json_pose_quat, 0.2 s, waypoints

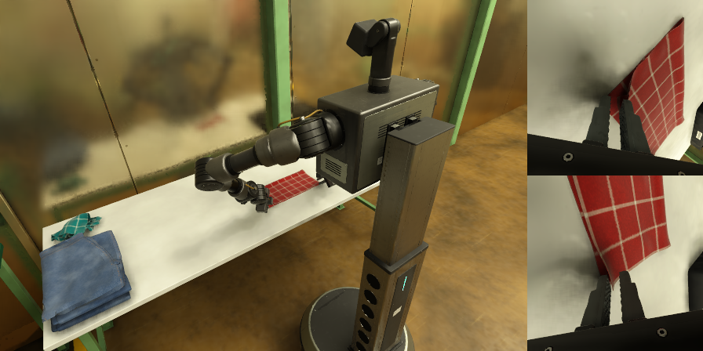R 471 -159 26, 70 -1 -71, 71 -1 70, 13. L 478 181 25, 45 -46 -77, 54 -55 64, 13. Base. Camera -564 793 964, 73 -43 -54, -54 -84 -7
{"right": {"position": [0.471, -0.159, 0.026], "rotation": [0.270, 0.660, 0.648, 0.269], "gripper": 0.013}, "left": {"position": [0.478, 0.181, 0.025], "rotation": [0.317, 0.870, 0.355, 0.129], "gripper": 0.013}, "base": [0.000, 0.000, 0.000]}

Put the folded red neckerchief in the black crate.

{"right": {"position": [0.461, -0.159, 0.032], "rotation": [0.271, 0.659, 0.648, 0.269], "gripper": 0.019}, "left": {"position": [0.473, 0.186, 0.032], "rotation": [0.317, 0.870, 0.355, 0.130], "gripper": 0.019}}
